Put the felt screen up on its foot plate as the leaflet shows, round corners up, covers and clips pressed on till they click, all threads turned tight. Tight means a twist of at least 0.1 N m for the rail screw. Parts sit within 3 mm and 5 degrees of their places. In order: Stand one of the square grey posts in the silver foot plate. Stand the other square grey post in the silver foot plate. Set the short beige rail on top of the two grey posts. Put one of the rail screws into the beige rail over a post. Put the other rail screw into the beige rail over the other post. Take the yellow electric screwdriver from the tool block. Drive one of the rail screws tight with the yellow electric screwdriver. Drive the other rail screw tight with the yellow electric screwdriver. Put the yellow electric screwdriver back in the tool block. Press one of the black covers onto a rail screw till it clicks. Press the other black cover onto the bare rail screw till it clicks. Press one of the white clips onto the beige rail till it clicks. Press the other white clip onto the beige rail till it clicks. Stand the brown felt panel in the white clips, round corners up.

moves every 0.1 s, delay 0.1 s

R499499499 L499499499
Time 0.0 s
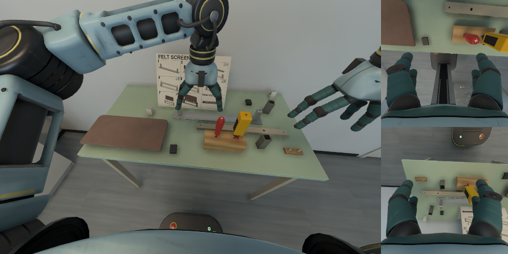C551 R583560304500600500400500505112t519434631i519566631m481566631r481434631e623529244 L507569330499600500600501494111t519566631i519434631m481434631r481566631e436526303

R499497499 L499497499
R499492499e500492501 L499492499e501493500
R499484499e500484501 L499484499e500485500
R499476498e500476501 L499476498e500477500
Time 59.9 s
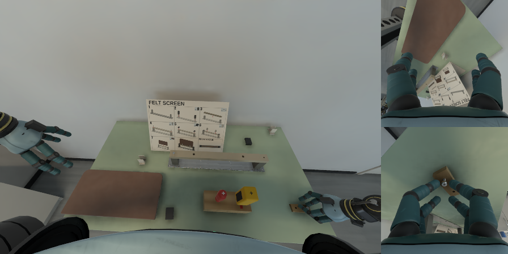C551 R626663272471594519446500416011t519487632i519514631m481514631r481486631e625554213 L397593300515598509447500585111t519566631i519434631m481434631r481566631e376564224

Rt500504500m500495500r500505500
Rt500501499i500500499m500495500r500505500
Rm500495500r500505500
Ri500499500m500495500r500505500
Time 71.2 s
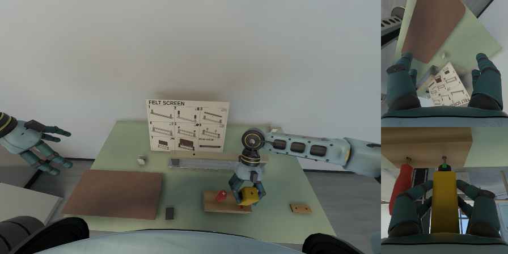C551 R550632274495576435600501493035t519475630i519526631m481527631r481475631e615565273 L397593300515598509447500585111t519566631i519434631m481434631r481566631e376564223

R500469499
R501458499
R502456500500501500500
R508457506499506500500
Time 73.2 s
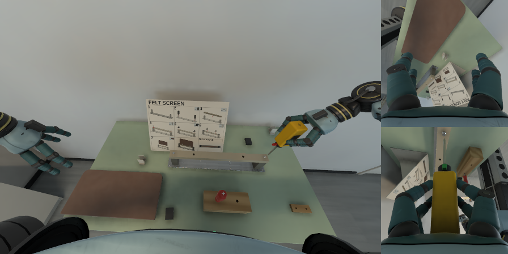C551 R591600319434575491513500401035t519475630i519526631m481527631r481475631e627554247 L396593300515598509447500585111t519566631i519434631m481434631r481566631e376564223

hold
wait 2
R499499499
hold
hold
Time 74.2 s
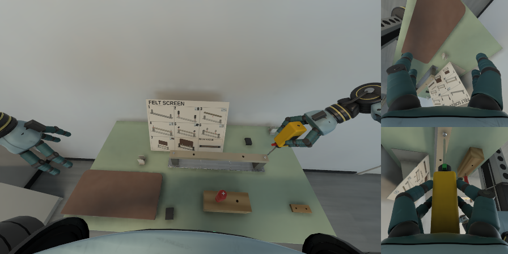C551 R591601319434575492512501401035t519475630i519526631m481527631r481475631e627554247 L397593300515598509447500585111t519566631i519434631m481434631r481566631e376564223

R500506498500500501500
R500504499
hold
hold
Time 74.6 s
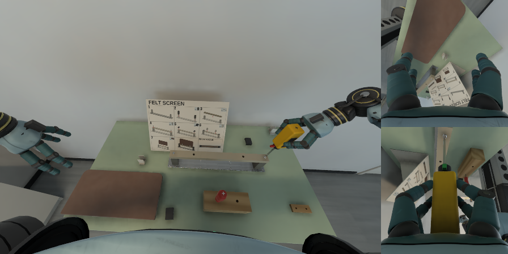C551 R590603319433574492513501401035t519475630i519526631m481527631r481475631e627555247 L396593300515598509447500585111t519566631i519434631m481434631r481566631e376564223

hold
hold
R501499498
R502500498
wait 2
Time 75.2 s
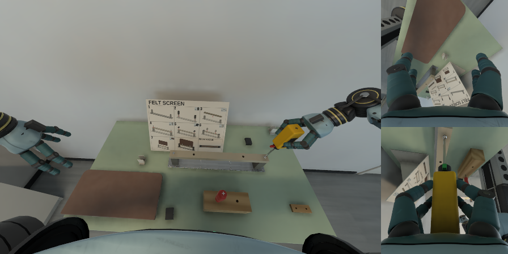C551 R591604319433574492513501401035t519475630i519526631m481527631r481475631e627555247 L397593300515598509447500585111t519566631i519434631m481434631r481566631e376564223

R500501498
R500502499
R500504499
R500504499
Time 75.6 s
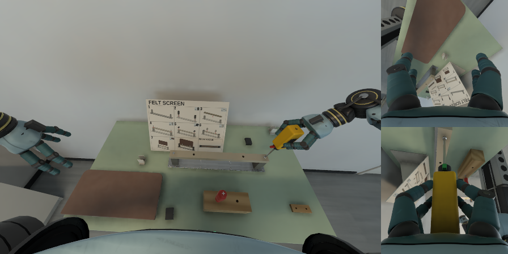C551 R591605319433574492512501401035t519475630i519526631m481527631r481475631e627555247 L397593300515598509447500585111t519566631i519434631m481434631r481566631e376564223

R500504498
R500505499
hold
hold
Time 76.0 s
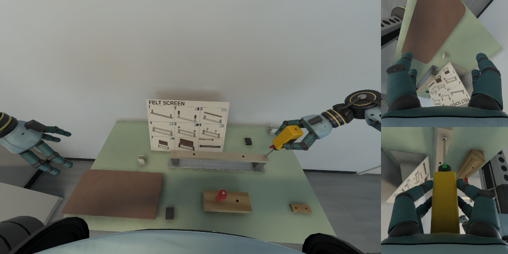C551 R591605319433574492512501401035t518475630i519526631m481527631r481475631e627555248 L397593300515598510447500585111t519566631i519434631m481434631r481566631e376564224

R501505499t500522492r500535483
hold
hold
hold
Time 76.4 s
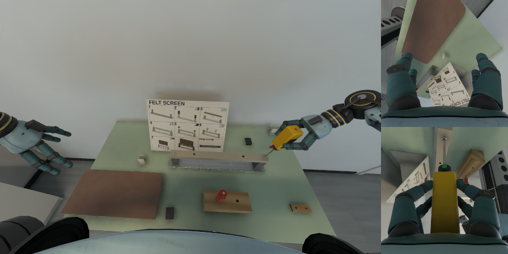C551 R591605319433574492512501401035t518475630i519526631m481527631r481475631e627555248 L397593300515598510447500585111t519566631i519434631m481434631r481566631e376564224

R500505500
hold
hold
hold
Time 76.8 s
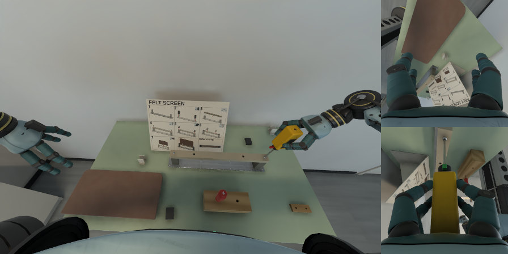C551 R591605319433574492512501401035t518475630i519526631m481527631r481475631e627555248 L397593300515598510447500585111t519566631i519434631m481434631r481566631e376564224

R501505499
hold
hold
hold
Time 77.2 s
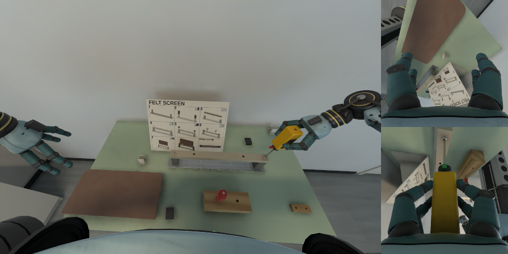C551 R591606319433574492512501401035t518475630i519526631m481527631r481475631e627555248 L397593300515598510447500585111t519566631i519434631m481434631r481566631e376564224

hold
hold
Re501498501
R500504499
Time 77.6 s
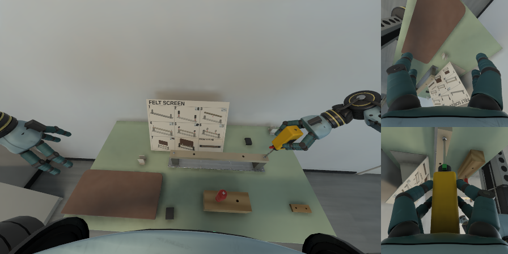C551 R591606319433574492512501401035t518475630i519526631m481527631r481475631e627555248 L397593300515598510447500585111t519566631i519434631m481434631r481566631e376564224

hold
R500504499
hold
Rt500522493i500463482m500463482r500535484
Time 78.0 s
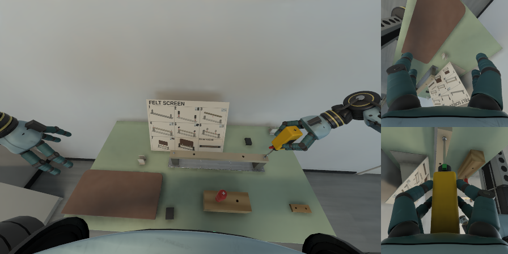C551 R591606319433574492513501401035t518475630i519526631m481527631r481475631e627555248 L397593300515598509447500585111t519566631i519434631m481434631r481566631e376564224

hold
hold
R500504499
hold
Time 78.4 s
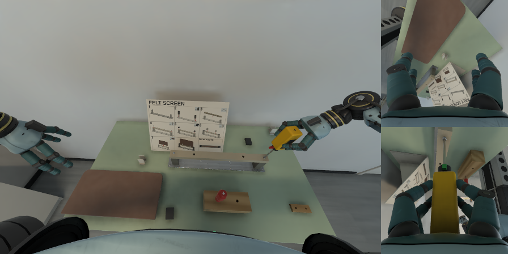C551 R591606319433574492513501401035t518475630i519526631m481527631r481475631e627555248 L397593300515598509447500585111t519566631i519434631m481434631r481566631e376564224

R501504499
hold
hold
R500504499
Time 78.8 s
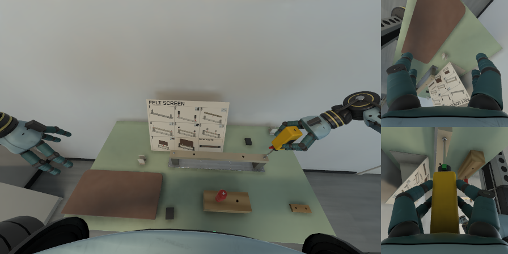C551 R591606319433574492513501401035t518474630i519526631m481527631r481475631e627555248 L397593300515598509447500585111t519566631i519434631m481434631r481566631e376564224

hold
hold
hold
R501504500
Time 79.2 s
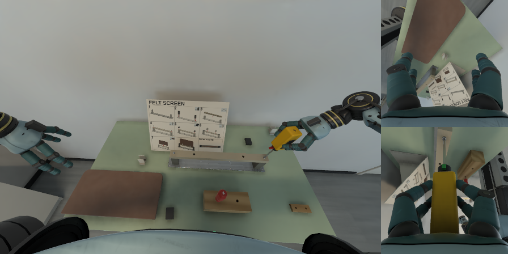C551 R591607319433574492513501401035t518474631i519525630m481527631r481475631e627555248 L397593300515598510447500585111t519566631i519434631m481434631r481566631e376564224

hold
hold
hold
R501501501499501500500
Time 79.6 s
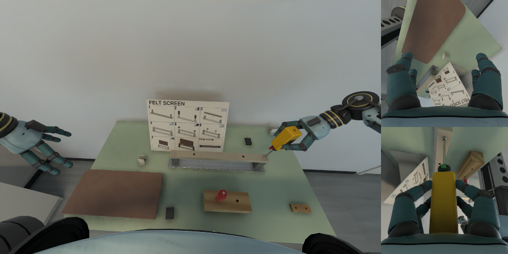C551 R591607319433574492515502401035t518473631i519525630m481527630r481475631e627555248 L397593300515598510447500585111t519566631i519434631m481434631r481566631e376564224

R501497500
R501494500499499500500
R501491500499498500500
R500485500500498500500t501524491i500465483m500464483
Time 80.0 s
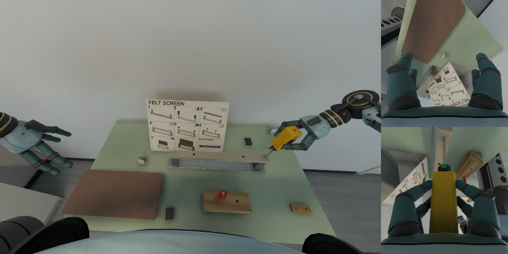C551 R591606319434574489517501401035t518473631i519525630m481526630r481475631e627555248 L396593300515598509447500585111t519566631i519434631m481434631r481566631e376564223

R498479499500499500500t500525490i500465484m500464484r500536483
R492477497500499499500
R481479499500498500500
R462485502500497500500
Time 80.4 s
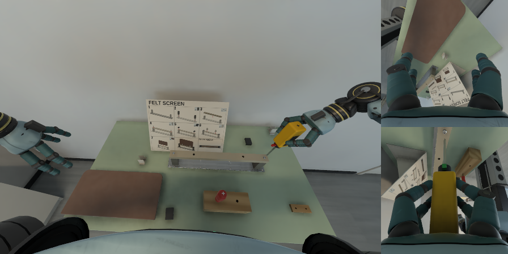C551 R589600319434574488519501402035t518474630i519526631m481526630r481475631e627554249 L397593300515598510447500585111t519566631i519434631m481434631r481566631e376564223

R444492504500496500500
R431496503500495500500e494497522 Le500500501
R427497502500494500500e491497528
R426496502500494500500e487497533
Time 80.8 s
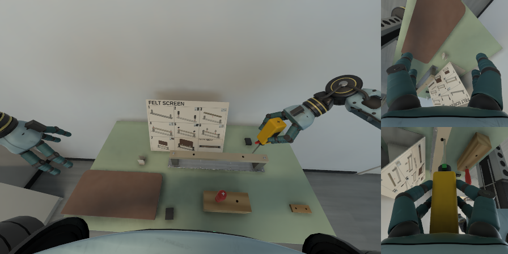C551 R566597320436575484525500403035t518474630i519526631m481526630r481475631e625553256 L397593300515598509447500585111t519566631i519434631m481434631r481566631e376564223

R427496502500495501500e484498537
R427497502500495501500e480498540
R427497503500495501500e476497541
R427497503500494501500
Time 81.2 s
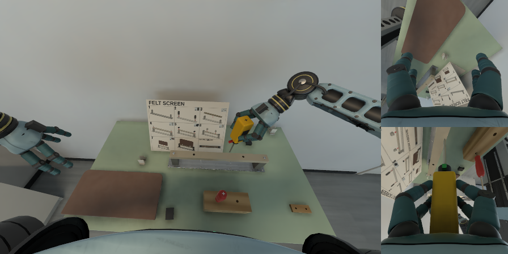C551 R543596321437575479531500405035t518474630i519526631m481526630r481475631e620553266 L397593300515598509447500585111t519566631i519434631m481434631r481566631e376564223

R427497503501494501500
R427497503501495500500
R426497502501495500500
R427497502500495501500
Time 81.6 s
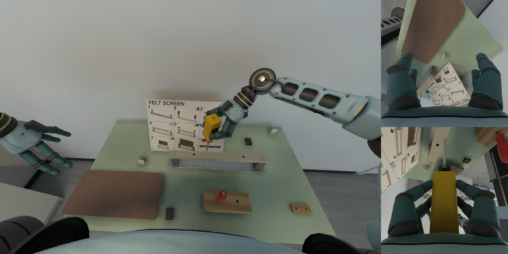C551 R516595323439575474538500408035t518474630i519526631m481526631r481475631e608552282 L397593300515598509447500585111t519566631i519434631m481434631r481566631e376564223

R427498503500495501500
R430499503501496501500e444498530
R435501502501496501500t500524492i500463483e445499524
R454509501e460504515
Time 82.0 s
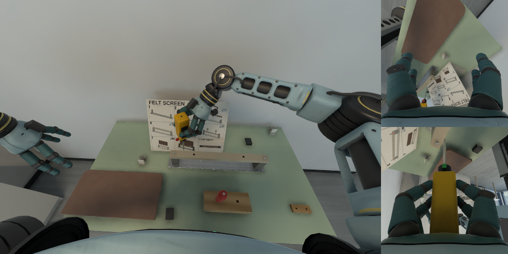C551 R490595324440574470545499410035t518474630i519526631m481526631r481475631e589551296 L397593300515598509447500585111t519566631i519434631m481434631r481566631e376564223

R475516500e476508508
R492514500501500500500
R500507499
hold
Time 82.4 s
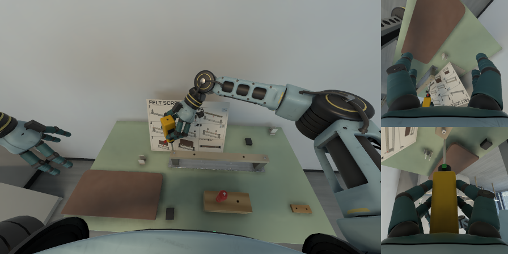C551 R481600324441575469546500411035t518474630i519526631m481526631r481475631e578553300 L397593300515598509447500585111t519566631i519434631m481434631r481566631e376564223

hold
hold
hold
hold
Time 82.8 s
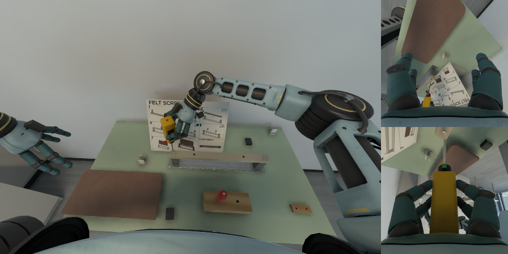C551 R481600324441575469546500411035t518474630i519526631m481526631r481475631e578553300 L397593300515598509447500585111t519566631i519434631m481434631r481566631e377564223

R503498499
hold
hold
hold
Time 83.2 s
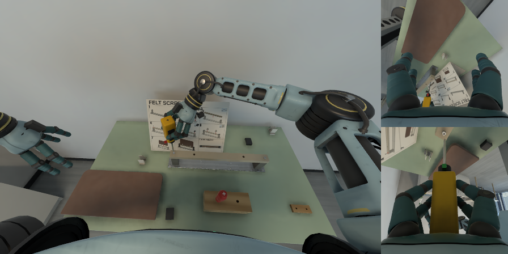C551 R481600324441575469546500411035t518474630i519526631m481526631r481475631e578553300 L397593300515598509447500585111t519566631i519434631m481434631r481566631e376564223

R502503499501500501500
R502507500
R502509500501500501500
R502507500
R501504499
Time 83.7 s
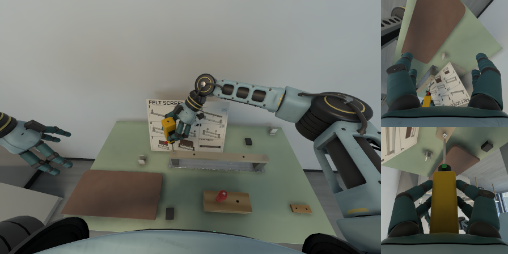C551 R481602324440574470546501411035t518474630i519526631m481526631r481475631e579555300 L397593300515598509447500585111t519566631i519434631m481434631r481566631e376564223

hold
hold
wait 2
R502499498
R503500498
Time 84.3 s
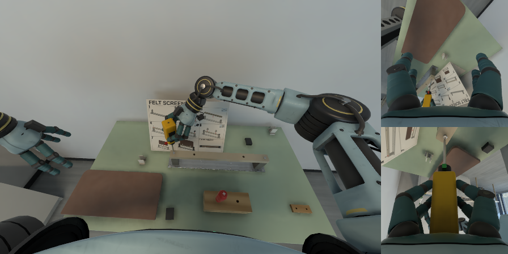C551 R481603324440574470546501411035t518474630i519526631m481526631r481475631e579555300 L397593300515598509447500585111t519566631i519434631m481434631r481566631e376564223

R503502498
R502503499
R501504499
R501504499
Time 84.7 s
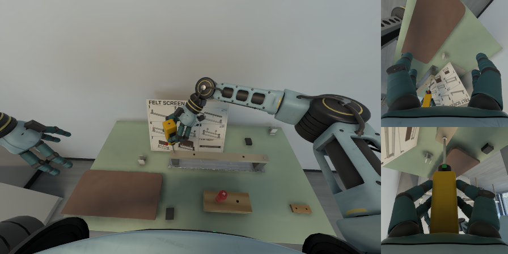C551 R481605324440574470546501411035t518474630i519526631m481526630r481475631e579556300 L397593300515598509447500585111t519566631i519434631m481434631r481566631e376564223

R501504499
R502505499
hold
R501505500
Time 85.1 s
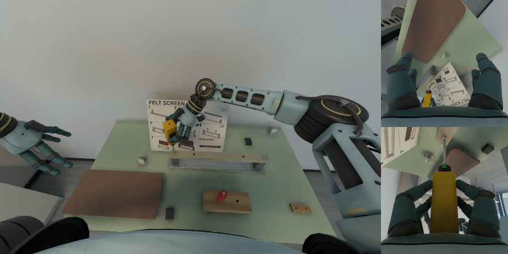C551 R482605325440574470546502411035t518474630i519526631m481526630r481475631e579556300 L397593300515598510447500585111t519566631i519434631m481434631r481566631e376564224

hold
R501505499
hold
R501505499
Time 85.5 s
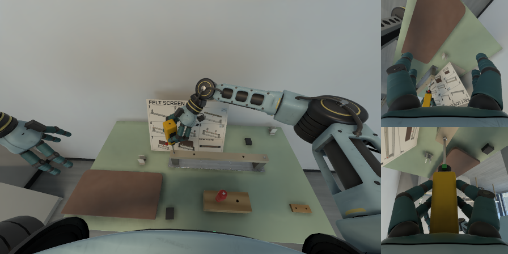C551 R482605325440574470546501411035t518474630i519526631m481526630r481475631e579556300 L397593300515598509447500585111t519566631i519434631m481434631r481566631e376564224

hold
R500505499
hold
hold
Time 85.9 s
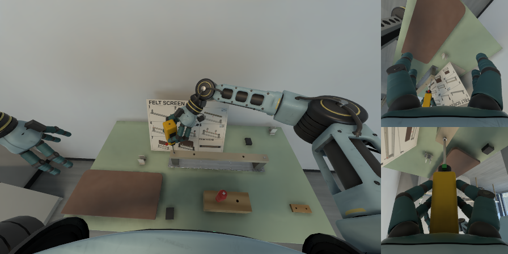C551 R481606325440574470546501411035t518474630i519526631m481526630r481475631e579557300 L397593300515598509447500585111t519566631i519434631m481434631r481566631e376564224

hold
R501505499
hold
hold
